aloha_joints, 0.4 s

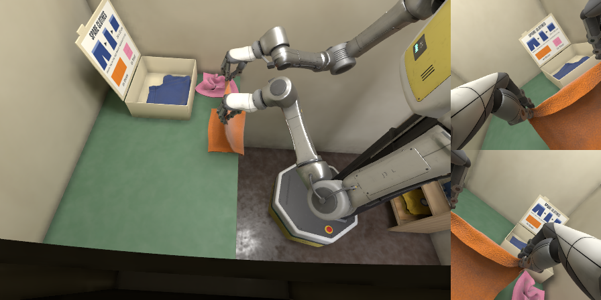R joints 18 12 -29 104 -3 -62 27, 667 -103 1009, 30 7 -95, 92 23 31, 0, tips 17 42 135, 26 56 136, 6 55 136, -11 52 131. L joints 26 24 -53 107 -17 -83 72, 625 102 1010, 31 5 -95, -94 -14 -31, 0, tips 17 -41 135, 26 -54 136, 6 -55 136, -11 -51 132. Torso joints 912. Base. Camera 520 609 1654, 10 -49 -87, -97 -25 3
[0.452, 0.416, -0.929, 1.873, -0.301, -1.440, 1.250, 0.00, 0.017, -0.041, 0.135, 0.026, -0.054, 0.136, 0.006, -0.055, 0.136, -0.011, -0.051, 0.132, 0.320, 0.215, -0.509, 1.814, -0.046, -1.080, 0.471, 0.00, 0.017, 0.042, 0.135, 0.026, 0.056, 0.136, 0.006, 0.055, 0.136, -0.011, 0.052, 0.131, 0.912, 0.000, 0.000, 0.000]

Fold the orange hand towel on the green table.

[0.475, 0.412, -0.921, 1.767, -0.255, -1.362, 1.265, 0.00, 0.022, -0.077, 0.118, 0.020, -0.035, 0.127, 0.006, -0.043, 0.130, -0.011, -0.052, 0.132, 0.378, 0.236, -0.547, 1.686, -0.020, -1.023, 0.523, 0.00, 0.022, 0.079, 0.118, 0.020, 0.035, 0.127, 0.005, 0.044, 0.130, -0.011, 0.051, 0.131, 0.912, 0.000, 0.000, 0.000]
